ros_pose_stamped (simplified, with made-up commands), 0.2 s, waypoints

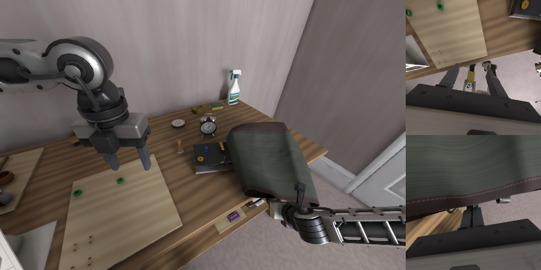R 402 -281 771, 65 -9 -76, -13 -99 0, 2. L 344 163 1066, 0 0 -100, 0 -100 0, 61. Base. Head 0 38. Camera 126 0 1319, 79 0 -61, 0 -100 0
right_pose: {position: {x: 0.4020, y: -0.2808, z: 0.7712}, orientation: {x: 0.935, y: -0.063, z: 0.347, w: 0.025}}
right_gripper: {position: 0.0019}
left_pose: {position: {x: 0.3436, y: 0.1631, z: 1.0658}, orientation: {x: 1.000, y: 0.002, z: 0.001, w: 0.001}}
left_gripper: {position: 0.0611}
base: {forward: 0.0000, left: 0.0000, turn_left: 0.000}
head: {pan: 0.002, tilt: 0.662}

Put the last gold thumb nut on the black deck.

right_pose: {position: {x: 0.4021, y: -0.2816, z: 0.8007}, orientation: {x: 0.940, y: -0.050, z: 0.337, w: 0.021}}
right_gripper: {position: 0.0000}
left_pose: {position: {x: 0.3437, y: 0.1633, z: 1.0659}, orientation: {x: 1.000, y: 0.002, z: 0.001, w: 0.001}}
head: {pan: 0.004, tilt: 0.662}
